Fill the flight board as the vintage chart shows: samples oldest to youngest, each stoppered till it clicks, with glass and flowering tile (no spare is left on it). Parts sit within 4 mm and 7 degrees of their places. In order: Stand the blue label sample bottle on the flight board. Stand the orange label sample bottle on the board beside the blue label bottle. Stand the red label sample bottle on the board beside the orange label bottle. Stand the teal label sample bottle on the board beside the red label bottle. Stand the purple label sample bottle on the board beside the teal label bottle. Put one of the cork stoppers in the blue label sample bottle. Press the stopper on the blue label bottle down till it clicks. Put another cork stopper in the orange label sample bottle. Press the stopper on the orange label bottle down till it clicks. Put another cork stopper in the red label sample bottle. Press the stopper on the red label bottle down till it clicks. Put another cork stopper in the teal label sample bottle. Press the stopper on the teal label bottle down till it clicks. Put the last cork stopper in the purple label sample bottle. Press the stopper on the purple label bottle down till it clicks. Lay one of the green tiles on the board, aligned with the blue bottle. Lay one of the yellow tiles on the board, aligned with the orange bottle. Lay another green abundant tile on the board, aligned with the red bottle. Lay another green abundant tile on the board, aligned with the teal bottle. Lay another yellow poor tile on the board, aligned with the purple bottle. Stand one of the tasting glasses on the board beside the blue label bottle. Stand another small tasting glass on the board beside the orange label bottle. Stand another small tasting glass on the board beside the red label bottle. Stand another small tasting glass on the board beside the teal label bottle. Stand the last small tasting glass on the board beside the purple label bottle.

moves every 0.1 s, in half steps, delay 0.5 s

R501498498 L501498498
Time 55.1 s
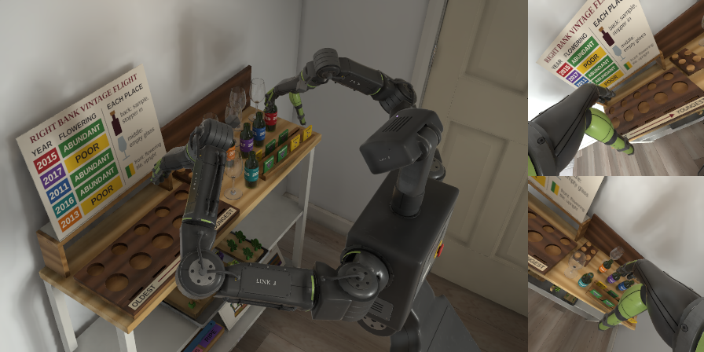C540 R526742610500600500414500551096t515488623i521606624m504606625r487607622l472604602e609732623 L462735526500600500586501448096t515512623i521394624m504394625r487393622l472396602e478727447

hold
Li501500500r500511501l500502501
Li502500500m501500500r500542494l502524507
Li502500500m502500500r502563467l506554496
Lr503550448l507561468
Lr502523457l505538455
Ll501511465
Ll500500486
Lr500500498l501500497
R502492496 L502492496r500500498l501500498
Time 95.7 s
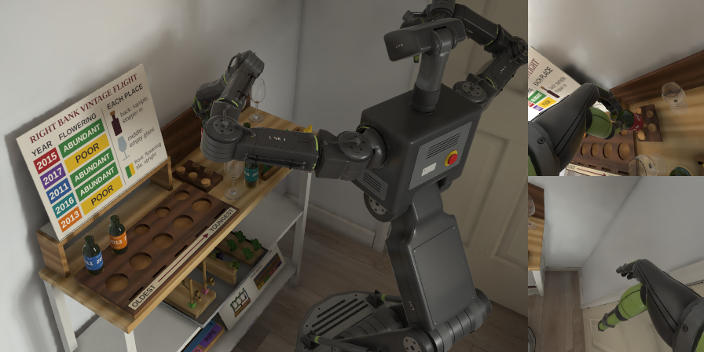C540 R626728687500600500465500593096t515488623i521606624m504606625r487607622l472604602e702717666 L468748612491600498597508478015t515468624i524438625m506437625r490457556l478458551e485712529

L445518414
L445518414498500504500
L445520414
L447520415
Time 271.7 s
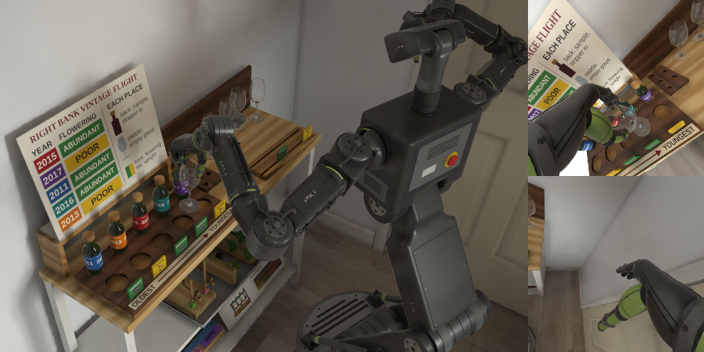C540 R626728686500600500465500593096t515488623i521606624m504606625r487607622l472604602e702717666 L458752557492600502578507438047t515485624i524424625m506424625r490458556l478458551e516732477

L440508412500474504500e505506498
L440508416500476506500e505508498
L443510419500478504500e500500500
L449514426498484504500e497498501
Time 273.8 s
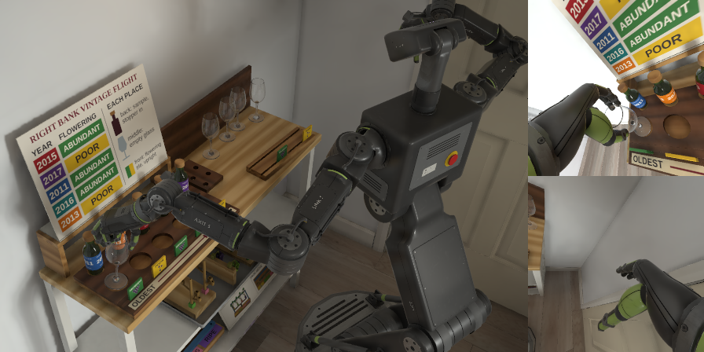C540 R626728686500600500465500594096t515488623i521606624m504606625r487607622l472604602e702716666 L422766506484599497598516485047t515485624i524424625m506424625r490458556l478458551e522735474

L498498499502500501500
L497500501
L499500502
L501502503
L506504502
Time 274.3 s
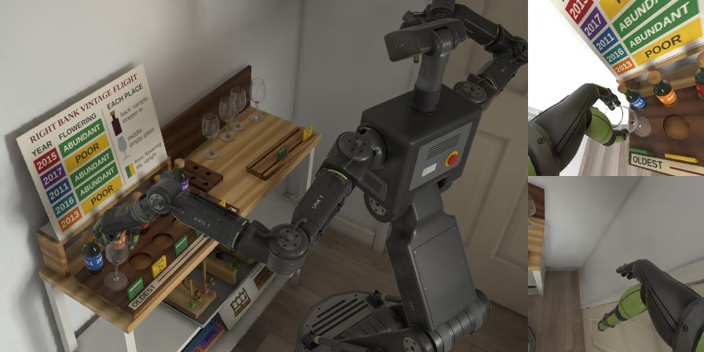C540 R626728686500600500465500594096t515488623i521606624m504606625r487607622l472604602e702716666 L421766506484599497598516485047t515485624i524424625m506424625r490458556l478458551e522735474

L510502502
L512500503
L509500504
L506502502501500498500
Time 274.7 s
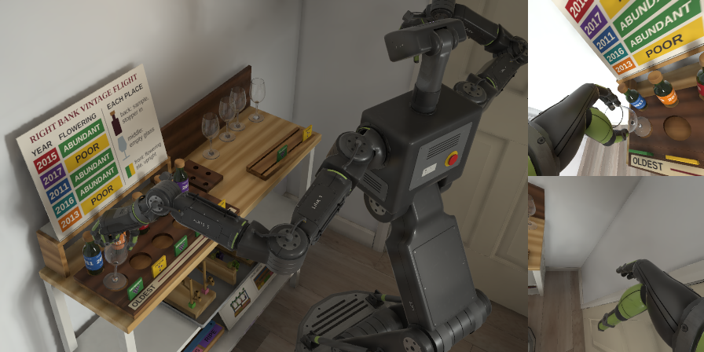C540 R626728686500600500465500593096t515488623i521606624m504606625r487607622l472604602e702716666 L421767506483599498598516486047t515485624i524424625m506424625r490458556l478458551e522735474

L499502502500500496500
L494502500500500494500
L489502500500500494500
L490502498501500492500
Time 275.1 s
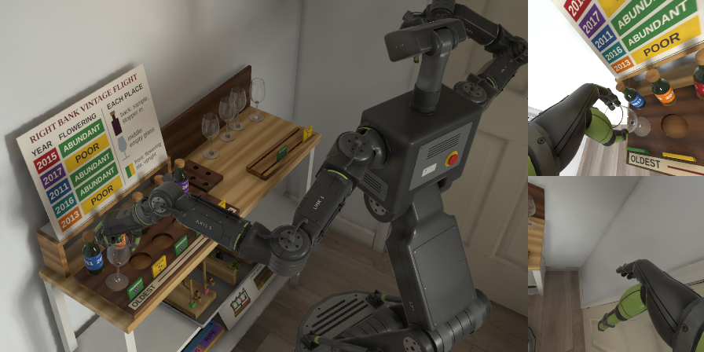C540 R626728686500600500465500594096t515488623i521606624m504606625r487607622l472604602e702716666 L422768506483599498598516486047t515485624i524424625m506424625r490458556l478458551e523736473

L490500498501500492500
L490498498501500492500
L490500498500500494500
L489500500500500494500
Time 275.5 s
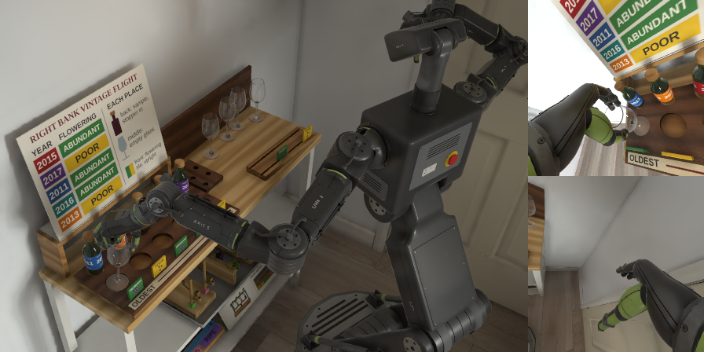C540 R626728686500600500465500593096t515488623i521606624m504606625r487607622l472604602e702716666 L421769506487599498598513486047t515485624i524424625m506424625r490458556l478458551e521735474

L491500501500500494500
L491500501502500494500
L492500499502500494500
hold
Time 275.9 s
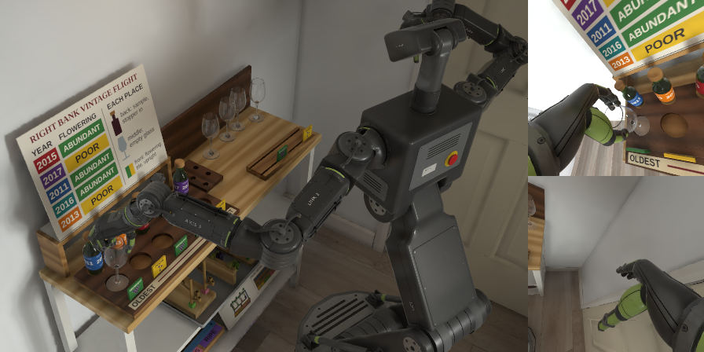C540 R626728686500600500465500593096t515488623i521606624m504606625r487607622l472604602e702716666 L419770506493600500599507486047t515485624i524424625m506424625r490458556l478458551e517733476

hold
hold
hold
Lt501489499i499506499m500505499r500499500
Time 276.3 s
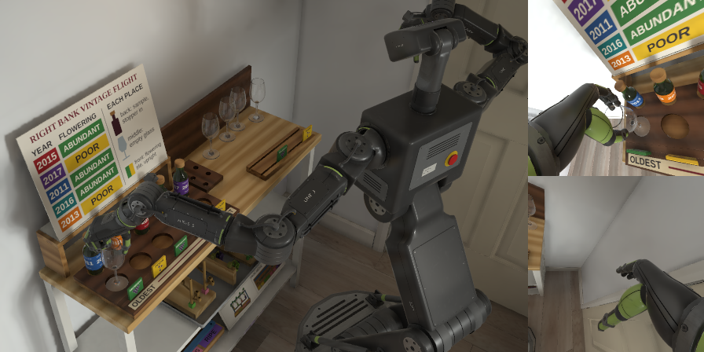C540 R626728686500600500465500593096t515488623i521606624m504606625r487607622l472604602e702716666 L417771505498600501599502486047t515485624i524424625m506424625r490458556l478458551e514732479

L502496501t500496500i500502500m500502500
Lt500501500i500499500m500499500r500501500
L502494501t500503500i500497500m500497500r500501500
L502478501t500504500i500495500m500495500
L503462503t500506500i500492500m500493500r500500503l500501503
L506450507t500503500i500494500r500501503
L512444514500502500500t500503500i500495500m500495500r500501507l501502506e494498504
L524450530500504500500t500503500i500496500m500496500l500501503e500504500
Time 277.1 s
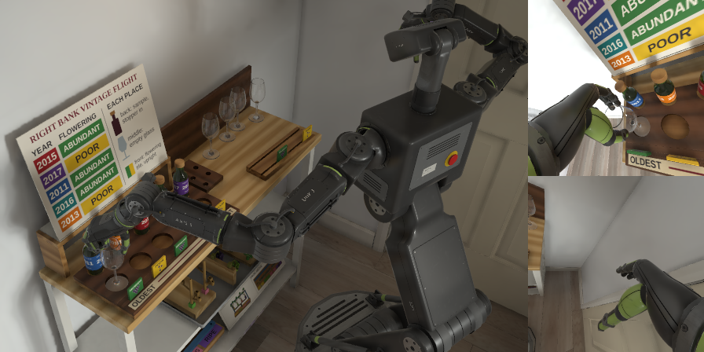C540 R626728686500600500465500594096t515488623i521606624m504606625r487607622l472604602e702716666 L417771505498600501599502486049t515487624i524423625m506422625r490458556l478458551e514732479

L538458549500508500500l500500503e506506496
L549466564500512500500m500498500r500500502l500500502
L554468579500518500500r500500502
L554476588499522497500r500500502
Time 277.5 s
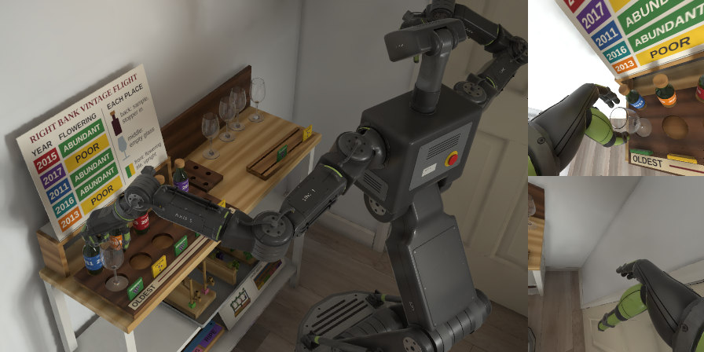C540 R626728686500600500465500594096t515488623i521606624m504606625r487607622l472604602e702716666 L417763506498600501599502486061t515492624i524415625m506416625r490459559l478459554e513731479

L549478595501524498500l501500501
L543482598500528500500
L539486599501530498500e477496519
L534486604501532498500l500501501e470492524
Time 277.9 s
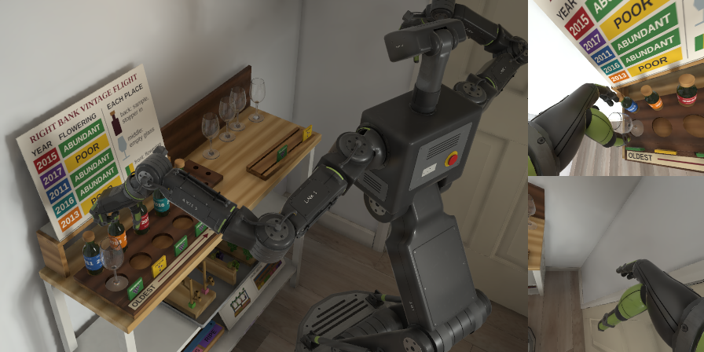C540 R626728686500600500465500593096t515488623i521606624m504606625r487607622l472604602e702716666 L426754517497600501598503478067t515494625i524412625m506412625r490460564l478460558e515732478

L533488603500534500500e465488531
L530492604500536500500
L526490602503536499500
L526492602501536498500
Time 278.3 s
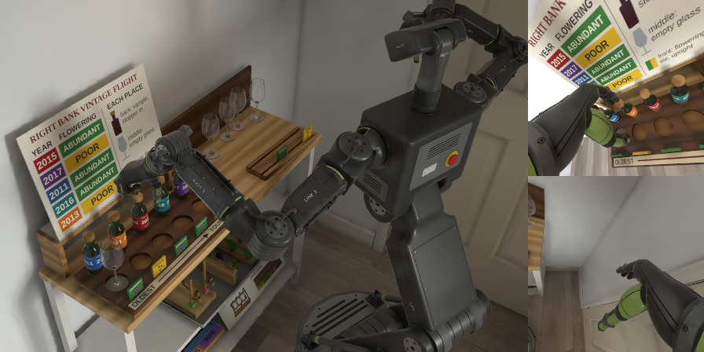C540 R626728686500600500465500593096t515488623i521606624m504606625r487607622l472604602e702716666 L436750538498600501592502460068t515495625i524412625m506412625r490460566l479460559e511730481

L525494600500536500500
L525494601502538501500
L523492599502536501500
L525496600500536500500
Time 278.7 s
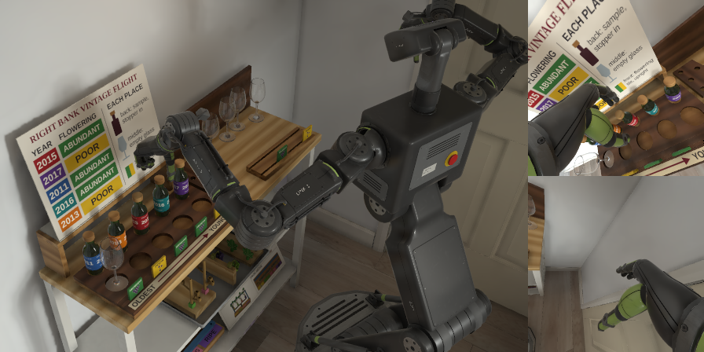C540 R626728686500600500465500594096t515488623i521606624m504606625r487607622l472604602e702716666 L443748560498600501578502438068t515495625i524412625m506412625r490460566l478461560e503727488

L525500600500536500500
L527506600502534501500
L527510600502534501500
L530514599502532501500e476484572
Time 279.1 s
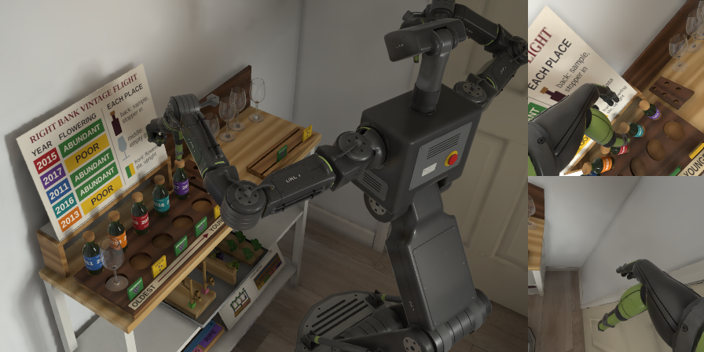C540 R626728686500600500465500594096t515488623i521606624m504606625r487607622l472604602e702716666 L448747582499600501558502418068t515495625i524412625m506412625r490460566l478461560e495721499

L532514598502532501500e479480580
L533516596500528500500e484490580
L533516596500526500500e487496588
L532520598502524501500
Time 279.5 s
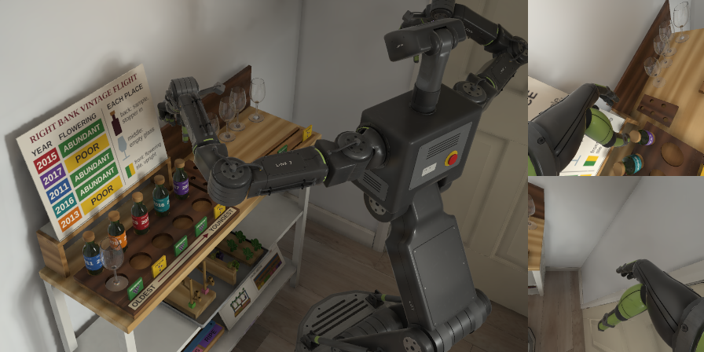C540 R626728687500600500465500594096t515488623i521606624m504606625r487607622l472604602e702716666 L454748604499600501534501406068t515495625i524412625m506412625r490460566l478461560e488717515

L533524592502520501500
L531524580502516501500
L527528565502512501500
L517530542
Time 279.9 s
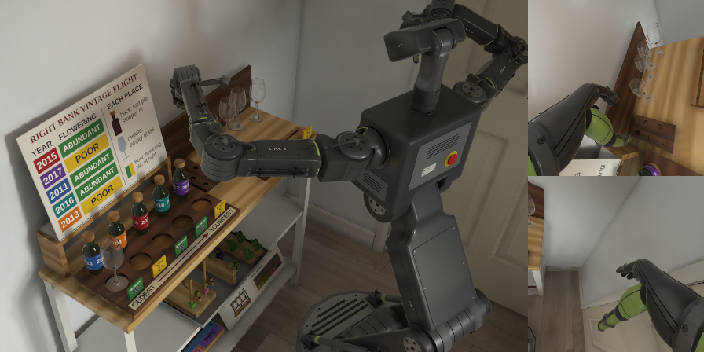C540 R626728687500600500465500594096t515488623i521606624m504606625r487607622l472604602e702716666 L460752626500600501511501401068t515495625i524412625m506412625r490460566l478461560e484714533

L510528524502502501500
L503516508
L502504501
hold
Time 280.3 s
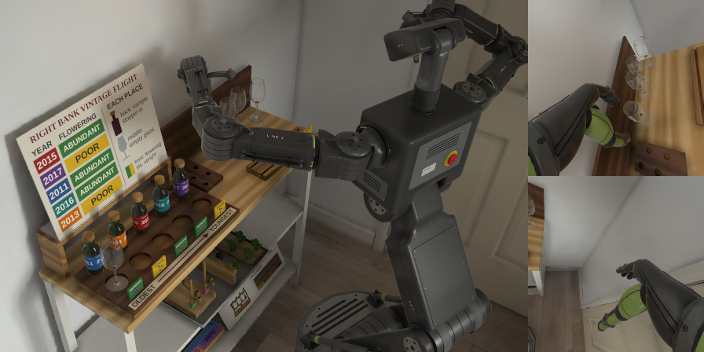C540 R626728687500600500465500594096t515488623i521606624m504606625r487607622l472604602e702716666 L467758646500600501497501400068t515495625i524412625m506412625r490460566l478461560e484716550

L501498498500502500500
hold
L501498498500500500500
L502500496
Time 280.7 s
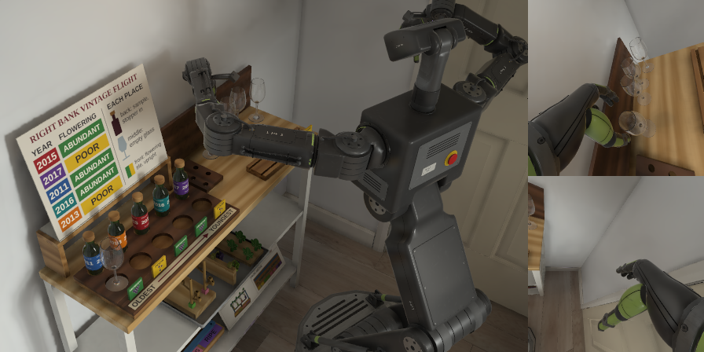C540 R626728687500600500465500594096t515488623i521606624m504606625r487607622l472604602e702716666 L469763651500600502495502400068t515495625i524412625m506412625r490460566l478461560e484718553

L506508496
L508518497
L505530498e500504500
L502538496t500496500i499505500m500505500
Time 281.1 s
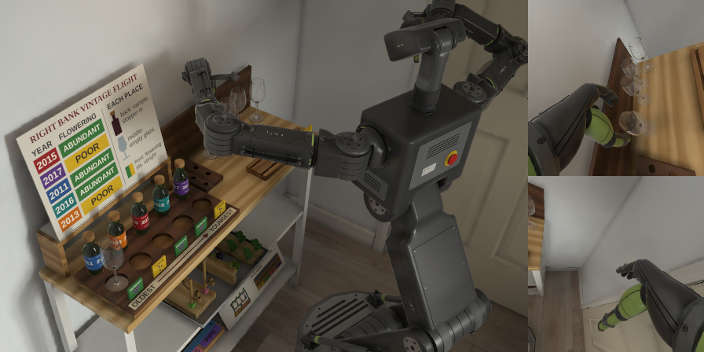C540 R626728687500600500465500594096t515488623i521606624m504606625r487607622l472604602e702716666 L469763651500600502494502400068t515495625i524412625m506412625r490460566l478461560e484718553

L502536496
L502532496t500496500i500505500m500505500
L501520498t500496500i500505500m500505500
L501510498t500496500i500505500m500505500
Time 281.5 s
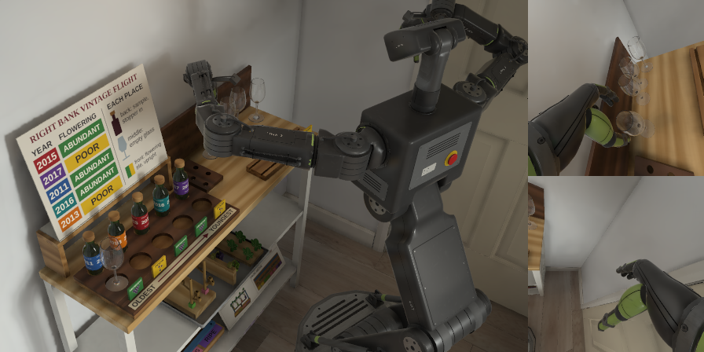C540 R626728687500600500465500594096t515488623i521606624m504606625r487607622l472604602e702716666 L470766651500600502494502400068t515495625i524412625m506412625r490460566l478461560e484719552

Lt500496500i500505500m500505500
L501500498t500496500i500505500m500505500
Lt500496500i500505500m500505500
Lt500501500i500505500m500502500
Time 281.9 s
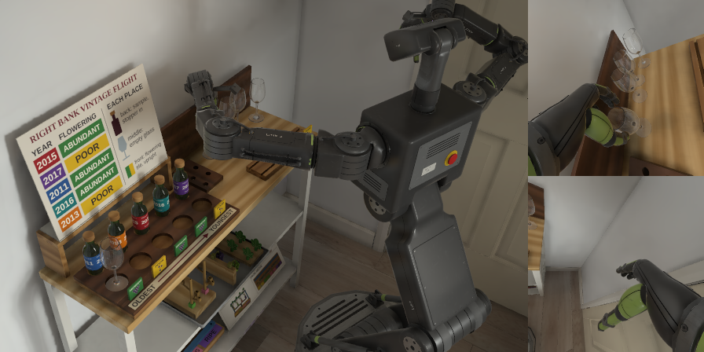C540 R626728687500600500465500593096t515488623i521606624m504606625r487607622l472604602e702716666 L470774651500600502495502400059t515491625i524417625m506417625r490460566l478461560e484722552

Lt500496500i500501500
Lt500490499i500502499m500503499r500500498l500499498
Lt501485498i499503499m500505498r500500497l501500497
Lt501487498i499504499l501499497
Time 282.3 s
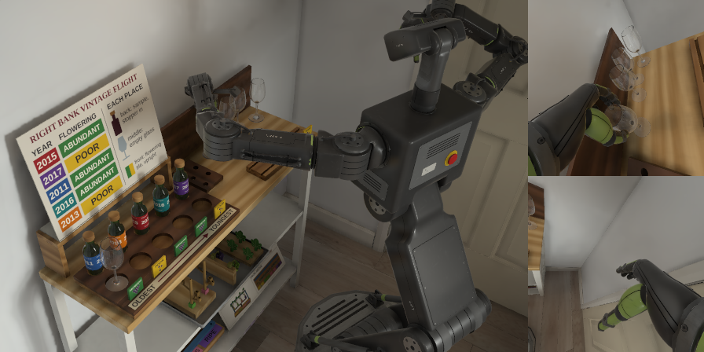C540 R626728687500600500465500594096t515488623i521606624m504606625r487607622l472604602e702716666 L470775651500600502495502400049t515488625i524423626m506423626r490460566l478461560e484722552

Li499507499m500507498r500500497l501499497
Lr500500497
Ll500500498
Lt501487499r500500497l500500498
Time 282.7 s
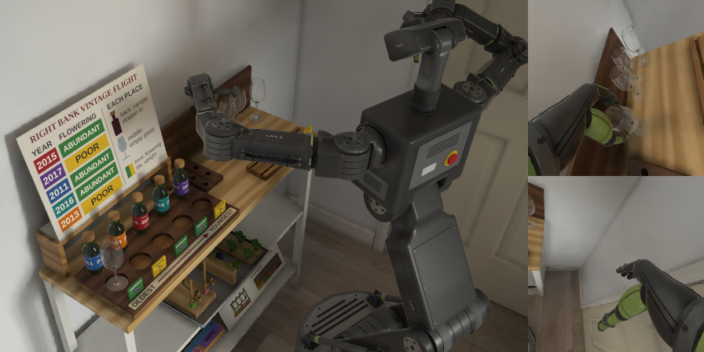C540 R626728687500600500465500594096t515488623i521606624m504606625r487607622l472604602e702716666 L470775651500600502495502400048t515487624i524424625m506424626r490460565l478461559e484722552

L502498496
L500498494m500506499r500499497l500499498
hold
hold
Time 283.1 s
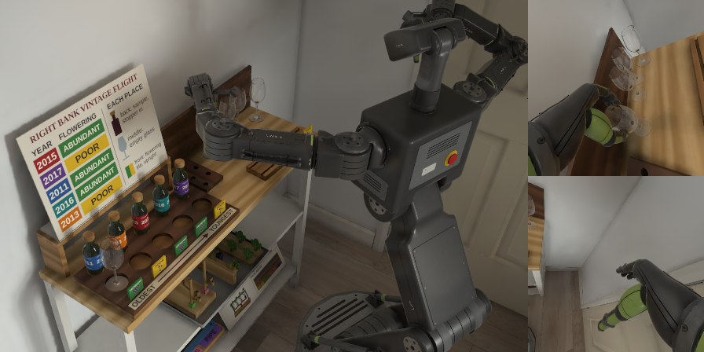C540 R626728687500600500465500594096t515488623i521606624m504606625r487607622l472604602e702716666 L470775651500600502495502400047t515487624i524425625m506424625r490460561l479460555e484722552

Lr500499498l500499498
hold
L502490494
L502478490r499499499
L504466476500496500500
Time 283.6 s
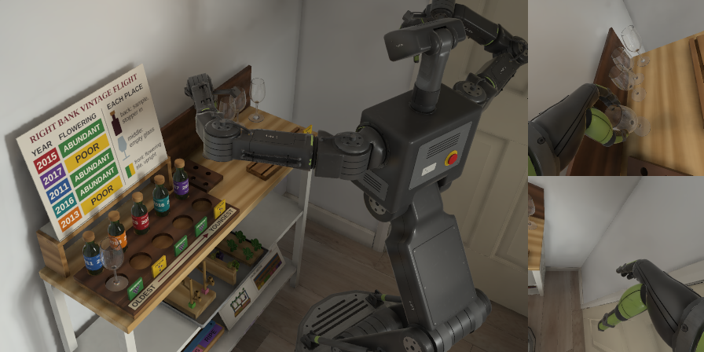C540 R626728687500600500465500593096t515488623i521606624m504606625r487607622l472604602e702716666 L470775650500600502495502400047t515486624i524425625m506424625r490459557l478459552e484722552

L507460457500492500500
L511456437502490501500
L511452422502486501500
L508446414499482502500
L507444412499478502500
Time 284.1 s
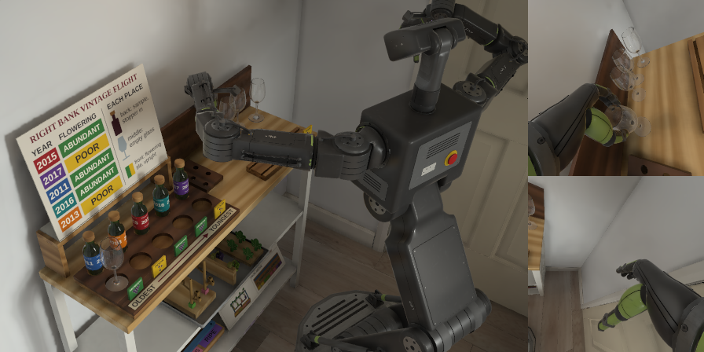C540 R626728687500600500465500594096t515488623i521606624m504606625r487607622l472604602e702716666 L470771648500600502496502400047t515486624i524425625m506424625r490458556l478458551e483721549

L505444411502476501500
L503444410502472501500
L499442410501470503500
L496442412501468503500
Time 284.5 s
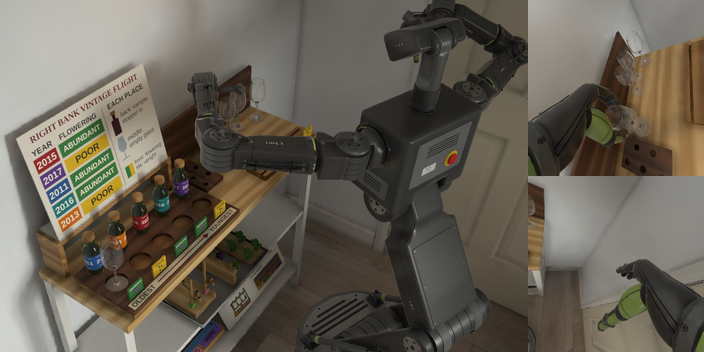C540 R626728686500600500465500593096t515488623i521606624m504606625r487607622l472604602e702716666 L472761632498600502506503400047t515486624i524425625m506424625r490458556l478458551e484717532

L492442410499466502500
L490446411499466502500
L486454414501466503500
L484466415501466503500
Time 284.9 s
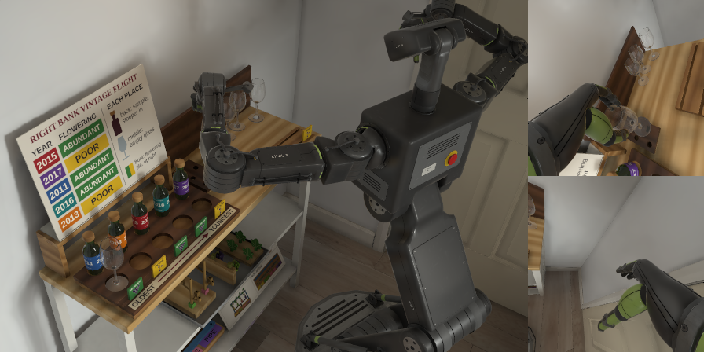C540 R626728687500600500465500593096t515488623i521606624m504606625r487607622l472604602e702716666 L472750613496600504526505404047t515486624i524425625m506424625r490458556l478458551e488717513

L481482416500464504500
L480500420500464504500
L477514421501464503500e536530456
L473526419499466502500e537536459
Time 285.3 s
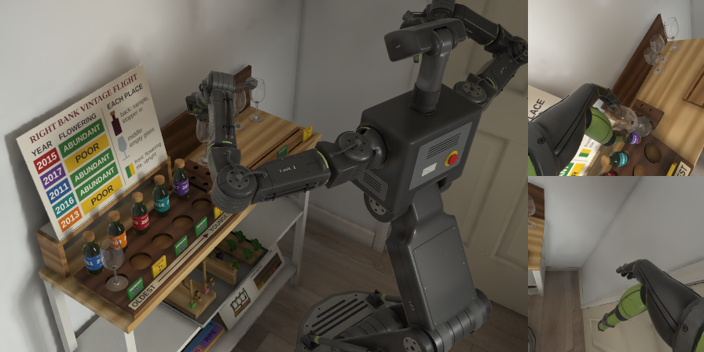C540 R626728687500600500465500593096t515488623i521606624m504606625r487607622l472604602e702716666 L470739594493600504550507414047t515486624i524425625m506424625r490458556l478458551e494720500

L469530420501466503500
L466530421501464503500
L462534419500466504500
L459536418500466504500e541524470
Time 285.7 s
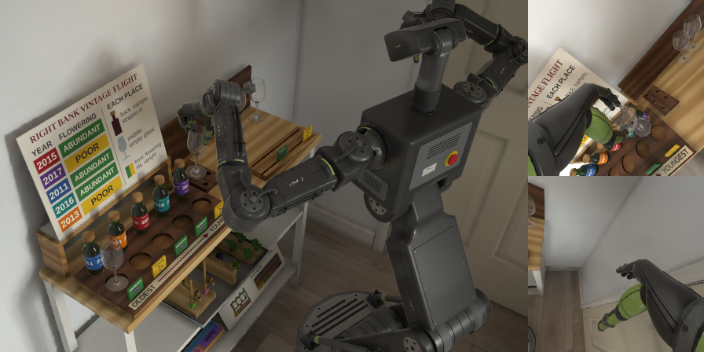C540 R626728686500600500465500594096t515488623i521606624m504606625r487607622l472604602e702717666 L465739576489599503571510431047t515486624i524425625m506424625r490458556l478458551e502725490

L452538417501466503500e540524471
L449536420501470503500e536520476
L446536421500472504500e529512482
L446534423500476504500t500487499r500499500e523510488
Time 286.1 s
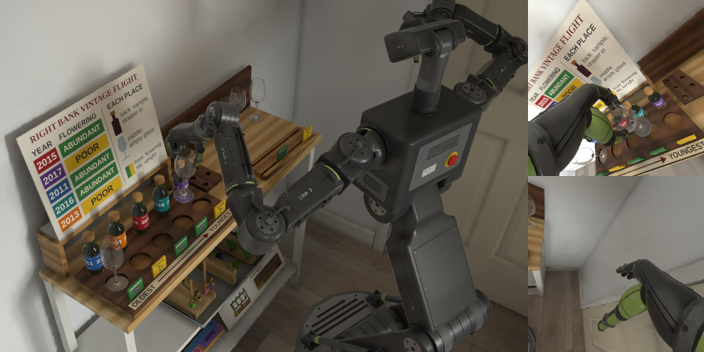C540 R626728686500600500465500593096t515488623i521606624m504606625r487607622l472604602e702717666 L457746558487599501587512451047t515486624i524425625m506424625r490458556l478458551e511732481

L449532431499480502500e517508490
L454526444499486502500e509504495
L464524457499490502500
L474522469499494502500
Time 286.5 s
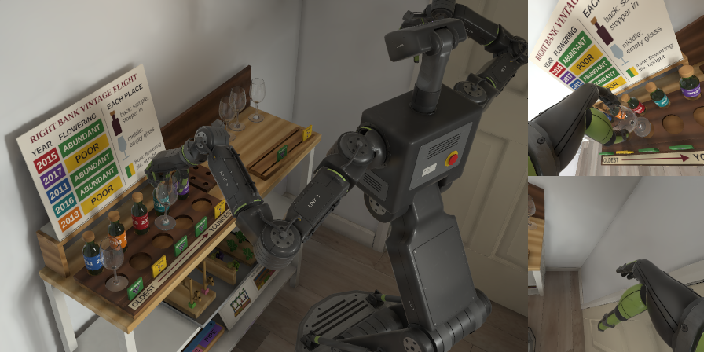C540 R626728686500600500465500594096t515488623i521606624m504606625r487607622l472604602e702716666 L446755541485599499595514473047t515486624i524425625m506424625r490458556l478458551e519736476

L484520482499496502500
L494518493
L500512500
hold
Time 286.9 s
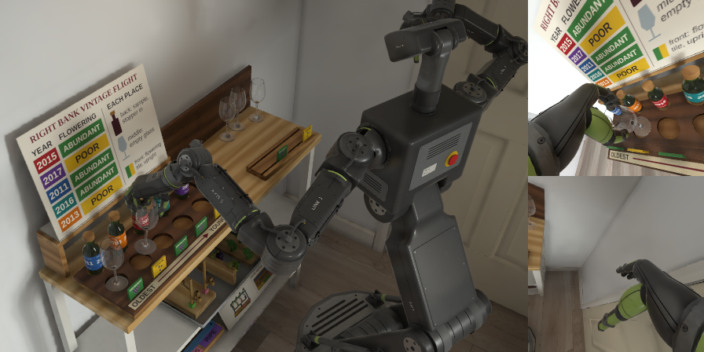C540 R626728686500600500465500594096t515488623i521606624m504606625r487607622l472604602e702717666 L435761528484599497598515484047t515486625i524425625m506424625r490457556l478458551e521737474

hold
hold
L502498501
hold
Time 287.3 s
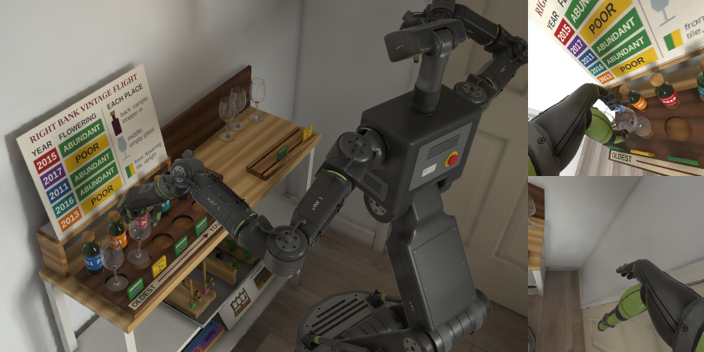C540 R626728686500600500465500593096t515488623i521606624m504606625r487607622l472604602e702717666 L433766525484599497598515486047t515486625i524425625m506424625r490457556l478458551e522737474

L504500502
L504502500
L505502498
L504502500501500503500
L502504501
L502506501
